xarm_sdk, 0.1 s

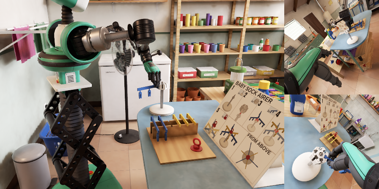R 403 -263 179, 2 -8 -100, -6 -99 8, 2, tips 15 37 125, 24 53 126, 6 54 126, -10 43 56, -22 42 51. L 495 222 305, 8 -25 -97, -33 91 -26, 96, tips 15 12 123, 21 -106 124, 4 -106 125, -13 -107 122, -28 -104 102. Base. Camera -300 -1296 585, 48 81 -35, 86 -51 -1
right.set_servo_cartesian([402.5, -263.3, 178.8, 175.6, -1.2, -3.6])
right.set_gripper_position(14)
right.move_thumb(14.6, 37.3, 124.6)
right.move_index(23.8, 53.4, 125.8)
right.move_middle(6.1, 54.4, 125.8)
right.move_ring(-10.5, 42.8, 56.1)
right.move_little(-21.9, 42.0, 51.0)
left.set_servo_cartesian([494.8, 222.1, 305.5, -165.1, -0.6, -160.2])
left.set_gripper_position(850)
left.move_thumb(15.0, 12.0, 123.1)
left.move_index(21.1, -105.7, 124.2)
left.move_middle(4.0, -106.2, 125.3)
left.move_ring(-12.5, -106.9, 121.5)
left.move_little(-28.1, -104.4, 102.2)
base.move(0.0, 0.0, 0.0)

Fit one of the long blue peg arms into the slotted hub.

right.set_servo_cartesian([402.1, -263.8, 179.0, 175.6, -1.1, -3.6])
right.set_gripper_position(0)
right.move_thumb(14.1, 39.8, 124.0)
right.move_index(23.3, 51.4, 125.3)
right.move_middle(6.1, 52.4, 125.3)
right.move_ring(-10.7, 43.1, 56.1)
right.move_little(-21.3, 41.5, 51.4)
left.set_servo_cartesian([494.6, 222.0, 305.6, -165.1, -0.6, -160.2])
